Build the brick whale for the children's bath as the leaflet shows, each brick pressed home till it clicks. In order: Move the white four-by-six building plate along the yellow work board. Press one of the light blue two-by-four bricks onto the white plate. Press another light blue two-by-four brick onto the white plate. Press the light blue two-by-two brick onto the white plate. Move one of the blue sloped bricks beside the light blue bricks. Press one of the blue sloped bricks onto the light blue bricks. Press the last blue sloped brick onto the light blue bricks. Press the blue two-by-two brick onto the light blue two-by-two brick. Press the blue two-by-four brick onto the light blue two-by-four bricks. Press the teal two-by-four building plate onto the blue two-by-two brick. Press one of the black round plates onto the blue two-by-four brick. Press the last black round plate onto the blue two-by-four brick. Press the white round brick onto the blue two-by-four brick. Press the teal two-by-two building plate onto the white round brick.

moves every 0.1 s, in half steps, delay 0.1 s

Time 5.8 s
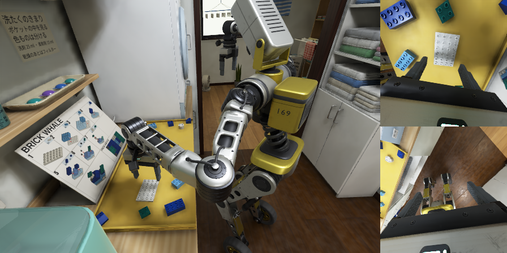C532 R548573500500600500567500575110e610531536 L452628364500600500401500515077e510582321

L497508494
L499510501
hold
L500502500
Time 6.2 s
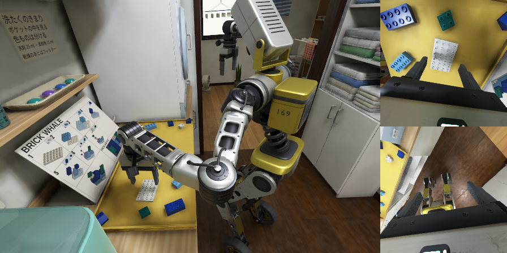C532 R548573500500600500567500575110e610532536 L451629361500600500400500508077e510583321

hold
hold
hold
L504524501
L506546500
